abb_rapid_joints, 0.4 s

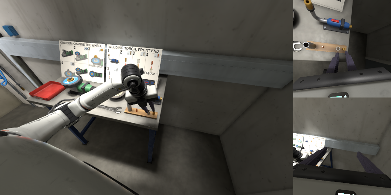R joints 21 86 35 141 -88 66 43, 405 -245 468, 88 37 -29, 36 -93 -9, 128. L joints 43 37 -39 119 -129 103 81, 473 169 88, 33 -13 -94, 41 -87 27, 26. Torso joints 387. Base. Head 25 43. Camera 145 35 511, 66 31 -69, 42 -91 0
T_ROB_R: MoveAbsJ [21.4,85.9,35.1,140.6,-88.0,66.4,42.5], vmax, fine, tool0;
T_ROB_R: g_MoveTo 128.0;
T_ROB_L: MoveAbsJ [43.3,37.2,-39.4,119.4,-128.7,103.1,81.1], vmax, fine, tool0;
T_ROB_L: g_MoveTo 26.0;
Set_torso [386.9];
Set_base [0.0,0.0,0.0];
Set_head [24.9,43.4];

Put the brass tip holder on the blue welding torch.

T_ROB_R: MoveAbsJ [21.5,85.8,35.1,140.5,-87.9,66.4,42.4], vmax, fine, tool0;
T_ROB_L: MoveAbsJ [61.3,32.0,-55.4,98.8,-116.2,105.5,121.0], vmax, fine, tool0;
Set_base [-0.1,0.0,0.0];
Set_head [24.8,43.4];
